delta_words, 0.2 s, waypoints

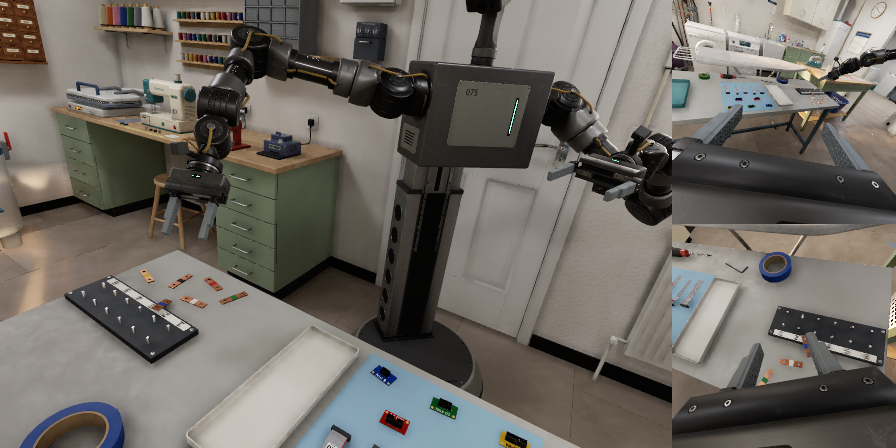R -265 323 650, -9 73 -68, -99 -4 10, 60. L 516 196 732, -87 20 -45, -46 -3 89, 110. Camera 1292, 3 40 91, 100 -8 0

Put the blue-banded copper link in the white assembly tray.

R left 30 down 46 near 5 tipaway 5 tipleft 5 L right 0
